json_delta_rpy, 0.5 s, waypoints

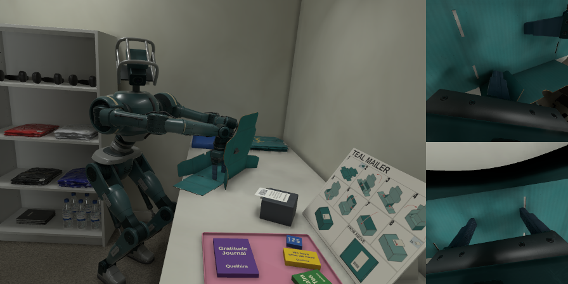R 546 14 15, 2 0 -100, 7 -100 0, 95. L 469 154 29, -8 -34 -94, -39 -86 35, 0. Base. Camera 1107 -1132 502, -45 86 -25, 87 48 7

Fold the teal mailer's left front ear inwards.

{"right": {"position": {"x": -3.0, "y": -1.4, "z": -17.6}, "rotation": {"roll": -1.1, "pitch": 0.4, "yaw": 0.9}}, "left": {"position": {"x": 20.5, "y": 45.6, "z": 10.0}, "rotation": {"roll": 0.2, "pitch": 1.7, "yaw": 18.8}}, "base": {"forward": 0.4, "left": -0.1, "turn_left": 0.0}}
